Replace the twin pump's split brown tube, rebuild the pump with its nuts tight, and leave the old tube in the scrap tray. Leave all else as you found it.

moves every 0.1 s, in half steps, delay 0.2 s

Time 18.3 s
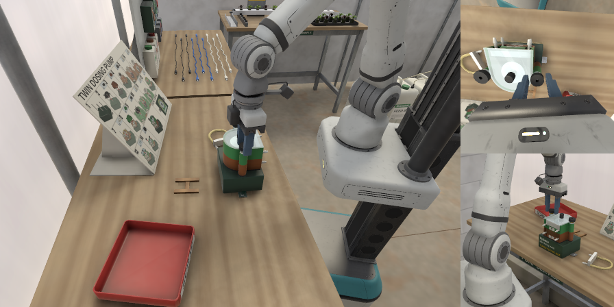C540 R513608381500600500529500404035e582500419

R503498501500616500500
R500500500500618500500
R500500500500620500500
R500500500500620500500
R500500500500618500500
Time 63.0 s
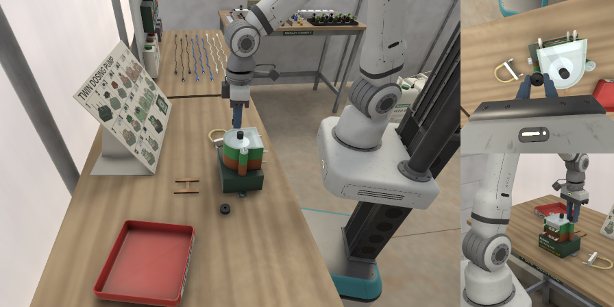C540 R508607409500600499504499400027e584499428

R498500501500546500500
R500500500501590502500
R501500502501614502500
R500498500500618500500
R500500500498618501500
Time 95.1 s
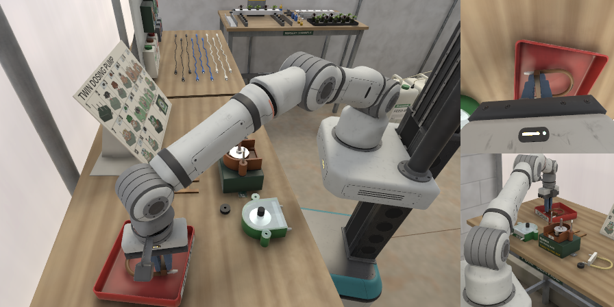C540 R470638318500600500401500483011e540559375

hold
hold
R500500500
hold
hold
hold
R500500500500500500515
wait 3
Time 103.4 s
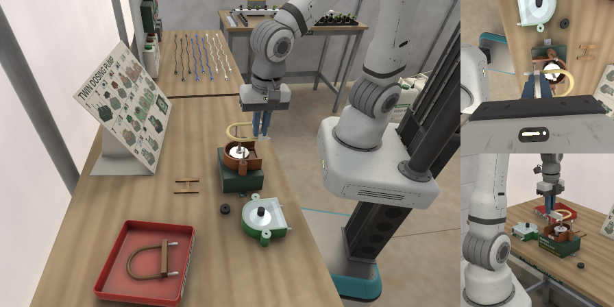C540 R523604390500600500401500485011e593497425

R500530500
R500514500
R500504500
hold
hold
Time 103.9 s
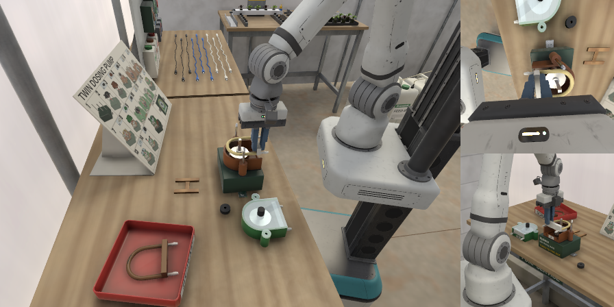C540 R523614390500600500401500484011e588498422

hold
R497500499
R497502499
R500504500
R500506500
R500508500
R500510500
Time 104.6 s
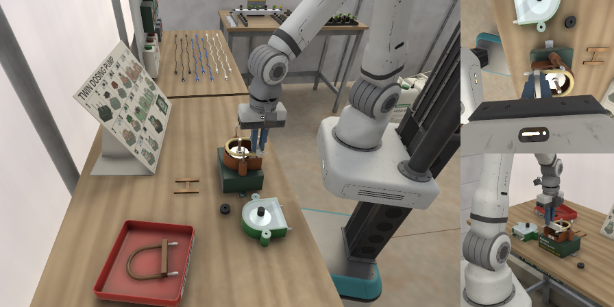C540 R522615390500600500401500484011e587498422

R501510502
R502508499
R500508500
R500510500
R500510500
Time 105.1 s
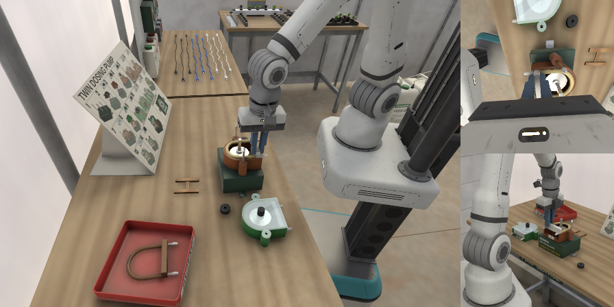C540 R522617390500600500401500485011e586499422

R500510500
R500510500
R501510502
R500510500
R502510499
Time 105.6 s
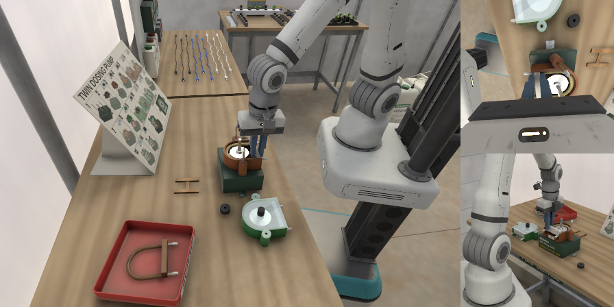C540 R522620390500600500401500485011e584500421

R502510499
R500508500
R500506500
R500506500
hold
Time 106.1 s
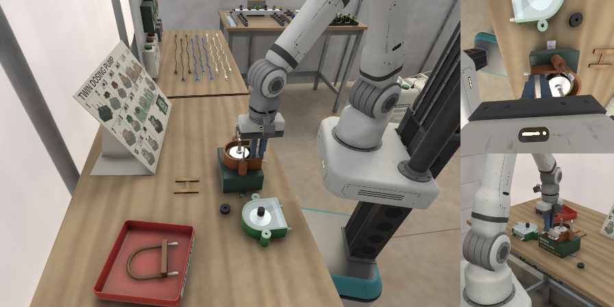C540 R523623390500600500401500485011e583500420

hold
R500500500500500500510
R500500500500500500508
hold
hold
R500498500
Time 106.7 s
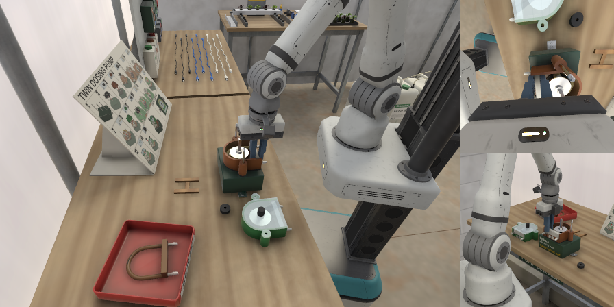C540 R523623390500600500401500485012e582500420

R500488500
R500478500
R500472500
R500474500
R500484500
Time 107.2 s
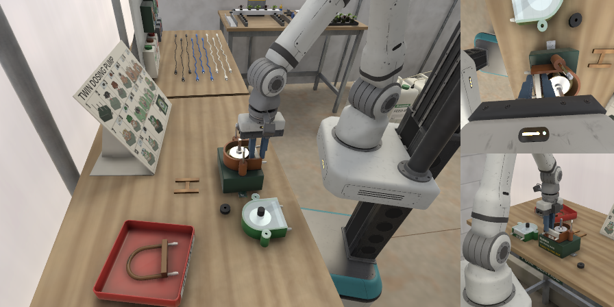C540 R523622390500600500401500485019e584500420

hold
hold
hold
R500488500500500500540
R498470501500500500540
R498446501500500500540
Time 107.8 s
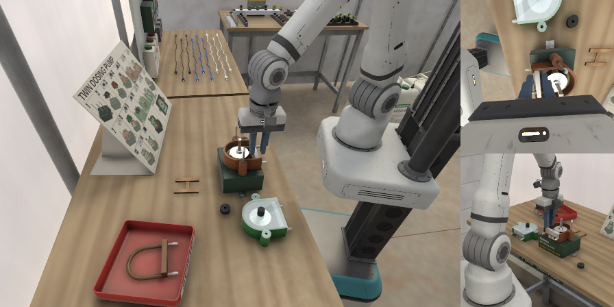C540 R523618390500600500401500484019e586499421

R500430500500502500540
R502432490500504500540
R504446478500512500540
R509466446500538500540
R515480419500568500540
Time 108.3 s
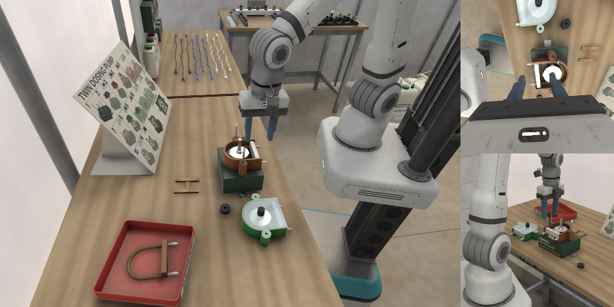C540 R523604390500600500401500486054e593497425

R519498401500588500532
R520514398500596500500
R517534406498594501500
R517550418498590501500
R513564433498586501500
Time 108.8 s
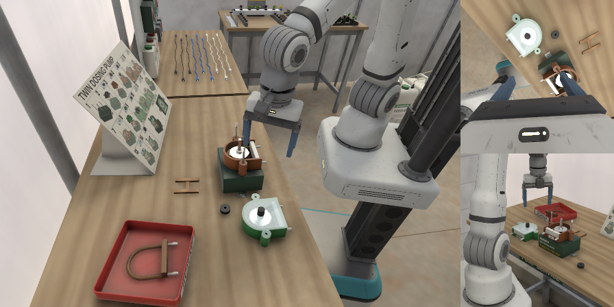C540 R526601370500600501409500543099e591498418

R510574448497584499500
R507582465497578499500
R507582478498570501500
R504564489498546501500
R502542495498522501500
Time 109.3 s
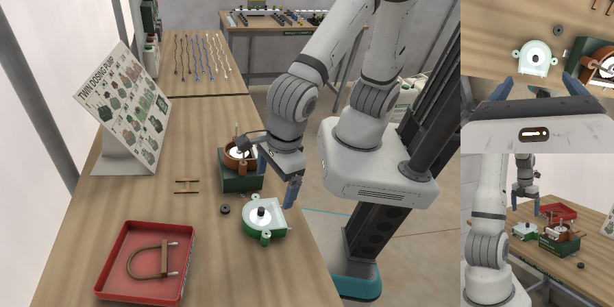C540 R529615354500600500457500590104e582504405

R500520500
R500506500500502500500
hold
hold
R500510500
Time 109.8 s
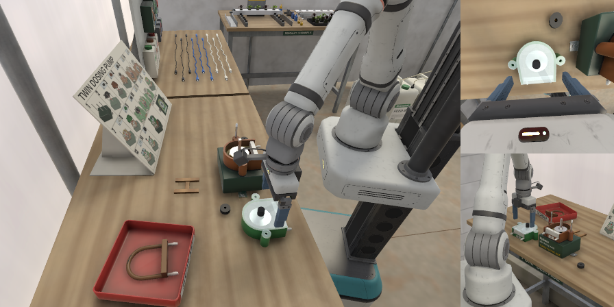C540 R530627352500600500485500599104e578507401

R503522501
R503540501
R500554500
R500558500
R501552502
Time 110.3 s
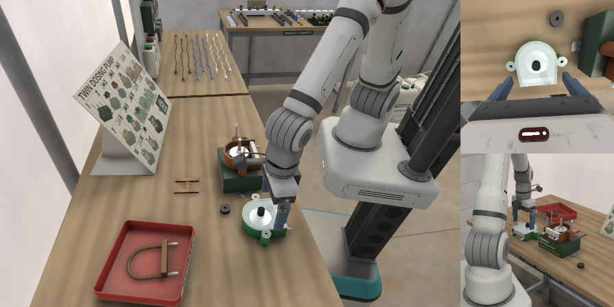C540 R530630352500600500485500599104e577508399

R503538501
R500524500
hold
R500502500
hold
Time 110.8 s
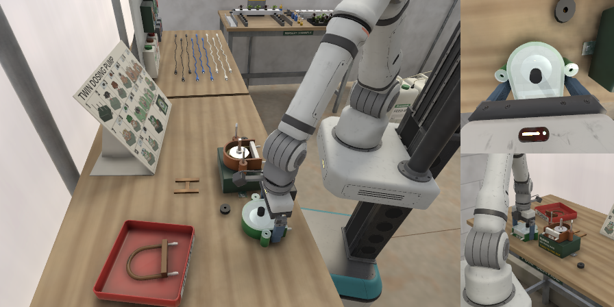C540 R530643352500600500485500599104e572513394

hold
R500500500500500500460
R500500500500500500460
R500500500500500500460
R500498500500500500460
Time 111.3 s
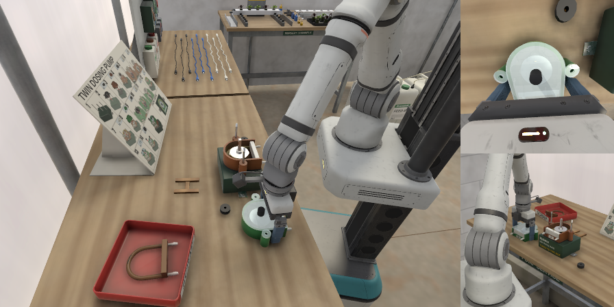C540 R530644352500600500485500599101e571513393

R500498500500500500490
R500490500500500500490
R500478500500500500490
R498458501
R499438503
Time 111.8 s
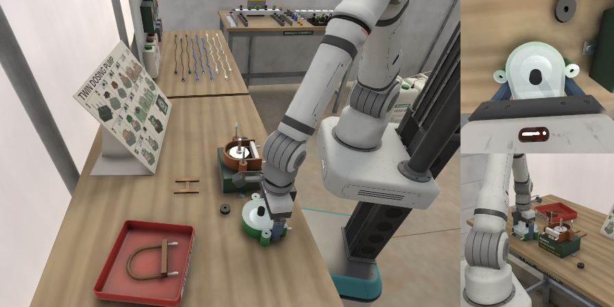C540 R530643352500600500485500599092e572513394

R497416504
R497404508
R495402516
R493406522
R491414527
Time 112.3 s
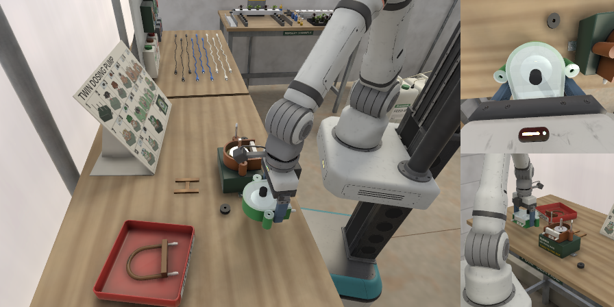C540 R530626353500600500485500599092e579506401

R489420532
R488428538
R484434544
R483444551
R482452558
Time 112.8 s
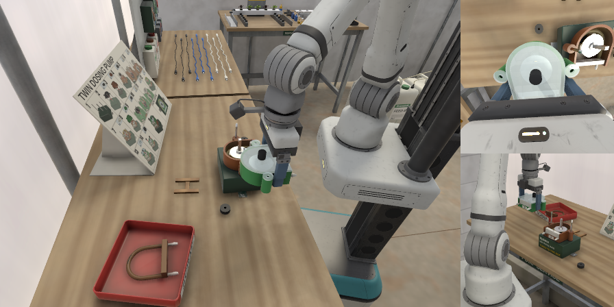C540 R527605361500600500485500599092e588500413

R482462565
R478472572
R476486577
R477500579
R478516576
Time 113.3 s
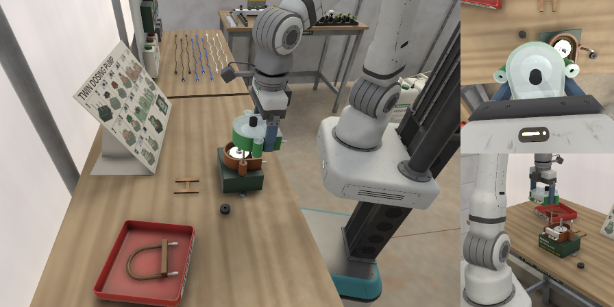C540 R523594376500600499484501599092e593497422

R481526568
R484536553
R491538536
R496532518
R498522505
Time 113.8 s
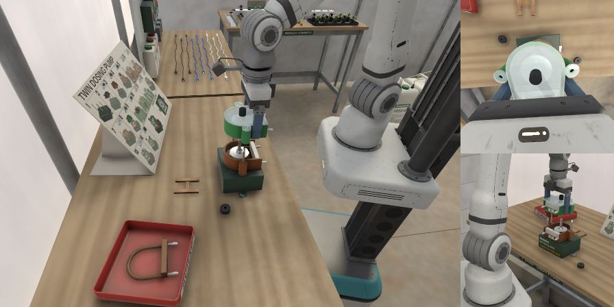C540 R517600395500600499485501599092e592497426

R500510500
hold
R500498500
hold
hold
R500498500500498500500
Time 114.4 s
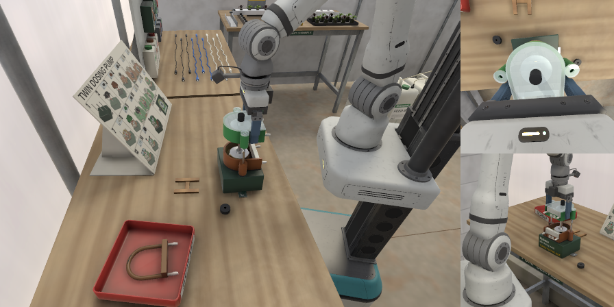C540 R517604396500600500485500599092e590497426

R500500500
hold
R500502500
R502504499
R502508499
R500508500
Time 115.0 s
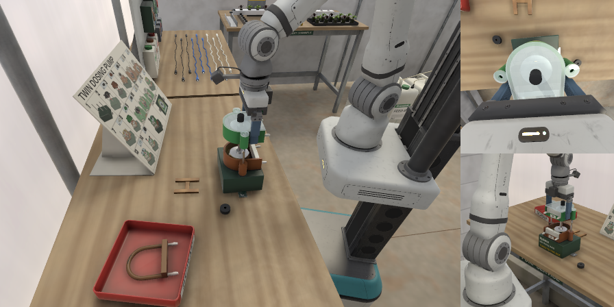C540 R517604396500600500484500599092e590497426

R501508502
R501512502
R500516500
R497512499
R497504499
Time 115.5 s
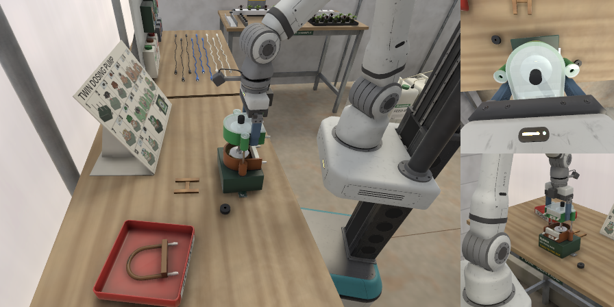C540 R517606396500600500484500599092e589498425

hold
R501500497
R502500499
R501500502
R499502503
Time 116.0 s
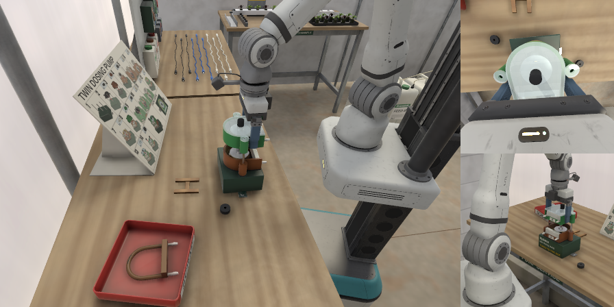C540 R517608396500600500484500599092e588498425

R496502502
R497504499
R500506500
R500510500
R500514500
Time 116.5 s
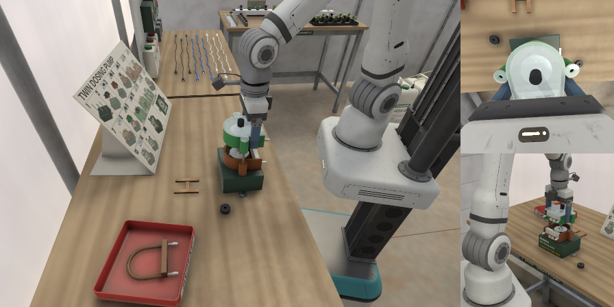C540 R517608396500600501484499599092e588498425

R500518500
R498498501497500499500
R500498500496500497500
hold
hold
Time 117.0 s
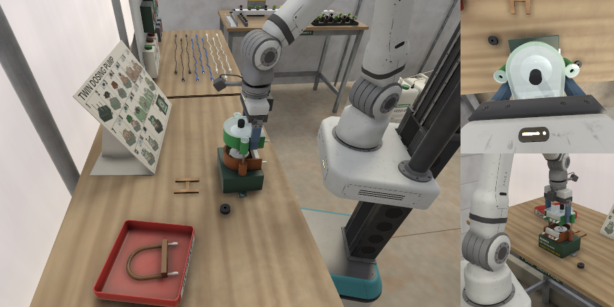C540 R517609396498600502484497599092e588498424

hold
hold
R500498500497500499500
R497498499497502499500
R497496499
hold
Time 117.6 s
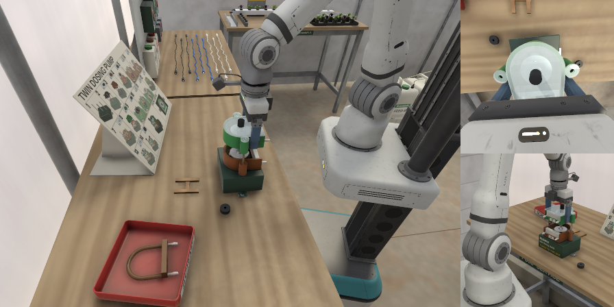C540 R517608396499600501484499599092e588498425

hold
R497498499
R496500497
R499500498
R502500499
R501500502
hold
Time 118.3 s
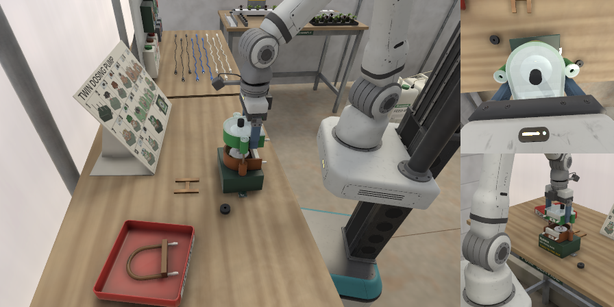C540 R517608396500600500484500599092e588498425

R497498504
R496498500
R495500498
R496500497
R497502499
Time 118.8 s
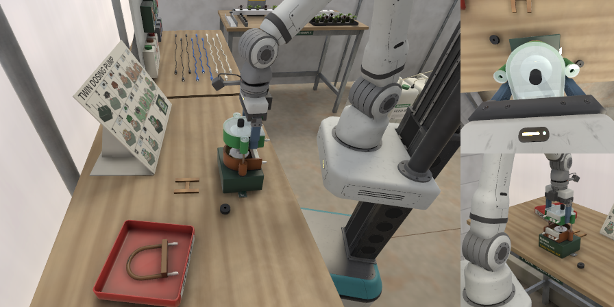C540 R517608396500600500484500599092e588498425

R498506501
R498508501
R498510501
R498510501
R498510501
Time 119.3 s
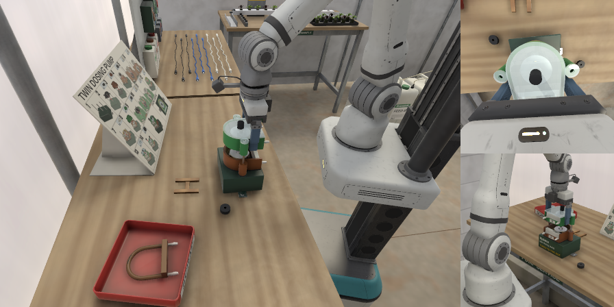C540 R517610396500600500484500599092e587498424

R498510501
R498510501
R500510500
R500510500
R498510501
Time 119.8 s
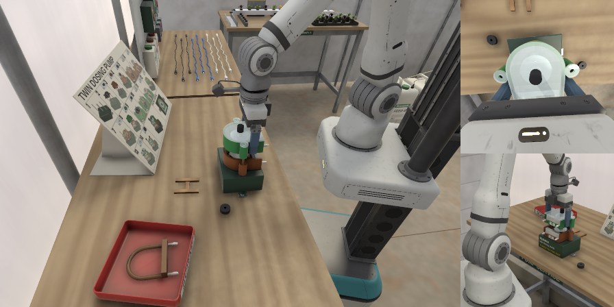C540 R517613396500600500484500599092e585499424

R498510501
R498508501
R500508500
R500510500
R500510500
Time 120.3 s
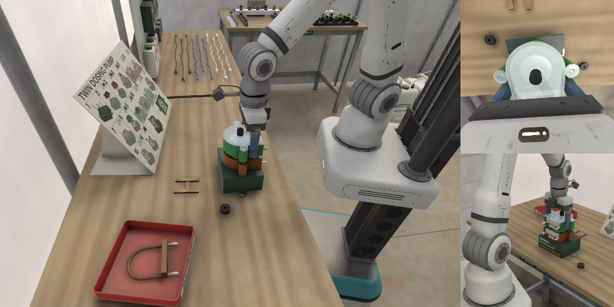C540 R517616396500600500484500599092e584499423

R498506501
R498502501
R500502500
R500504500
R500504500
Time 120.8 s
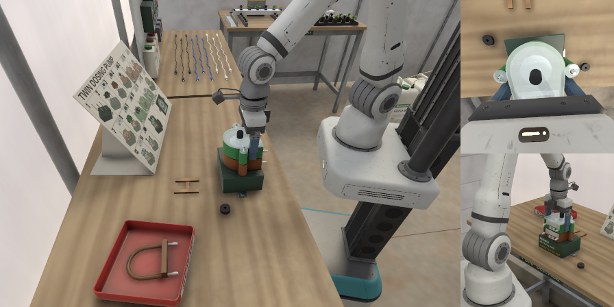C540 R517618396500600500484500599092e583500423

hold
R498502501
hold
hold
R500498500500500500500
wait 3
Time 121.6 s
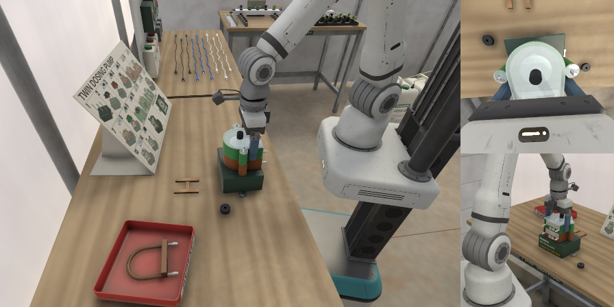C540 R517618396500600500484500599092e582500423

R500500500500500500512
hold
hold
hold
hold
hold
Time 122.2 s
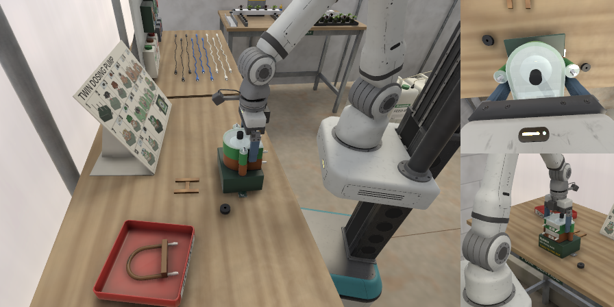C540 R517618396500600500484500599104e582500423

R500496500
R500484500
R498466501
R498442501
R500428500
R500436500
R500458500
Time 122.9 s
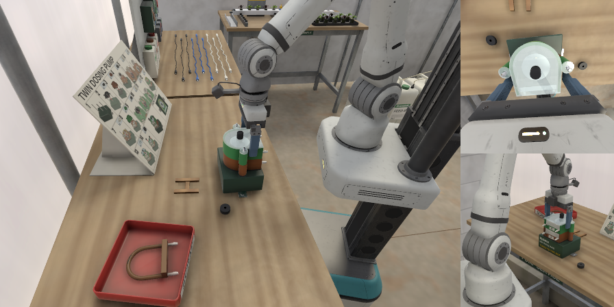C540 R516612396500600500484500599104e586499424

R500482500
R500494500
hold
hold
R500488500500502500460
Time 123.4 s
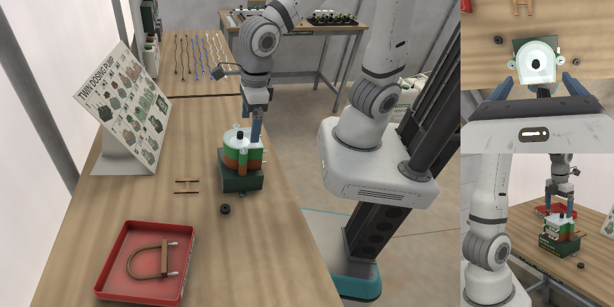C540 R517602396500600500484500599104e591497426

R499472498500502500460
R495454489500500500460
R490444476500500500460
R479446454500500500460
R473458438500500500463
R467482425
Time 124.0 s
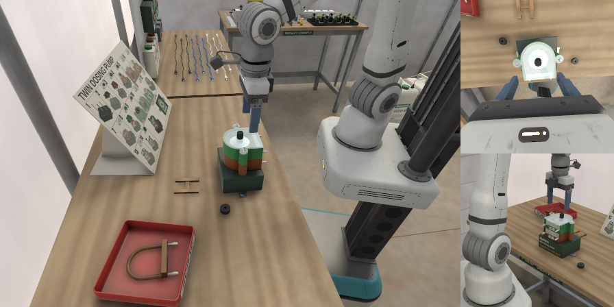C540 R516594394500600500485500599077e593497427

R467502421
R467524422500498500500
R470542428
R473560438
R476572445
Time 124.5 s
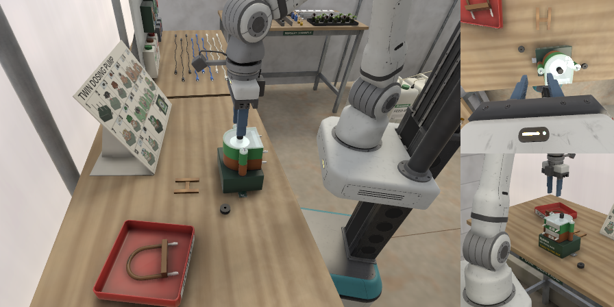C540 R508590376500600500485500599040e583500418

R482586455
R486596464
R491604478
R495606485
R498602492
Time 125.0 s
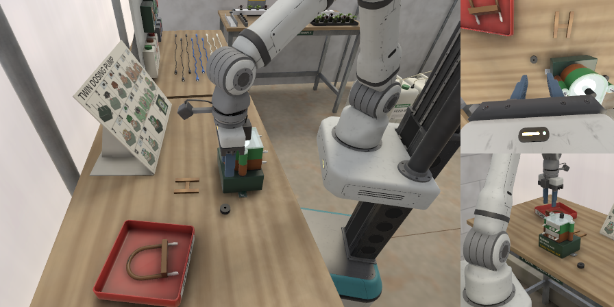C540 R503607363500600500484500599040e570508407

R500592496
R501568502
R501542502
R500518500
R500506500
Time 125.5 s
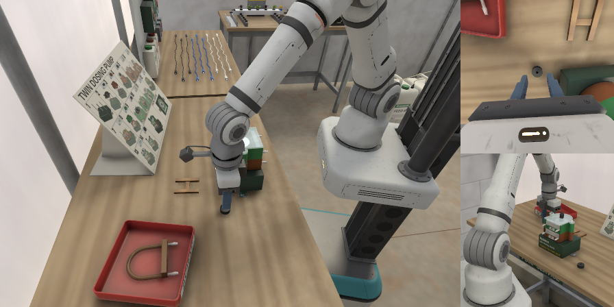C540 R501634360500600500484500599040e560517400

R500500500500498500500
hold
hold
R502516499
R502530499
